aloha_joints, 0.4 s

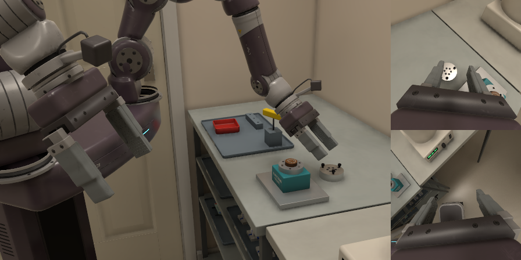R joints 27 -19 8 144 39 30 118, 322 -244 280, 47 11 -87, 8 -99 -8, 94. L joints 28 22 51 90 123 37 19, 514 301 82, 71 -19 -68, -26 -97 0, 56. Torso joints 699. Base. Camera 601 -594 503, -41 83 -38, 91 41 -7
[0.484, 0.381, 0.894, 1.575, 2.147, 0.639, 0.336, 0.59, 0.474, -0.329, 0.146, 2.508, 0.685, 0.516, 2.055, 1.00, 0.699, 0.000, 0.000, 0.000]

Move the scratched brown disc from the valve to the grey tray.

[0.449, 0.117, 0.958, 1.856, 2.138, 0.702, 0.247, 0.59, 0.474, -0.330, 0.144, 2.507, 0.683, 0.518, 2.058, 1.00, 0.699, 0.000, 0.000, 0.000]
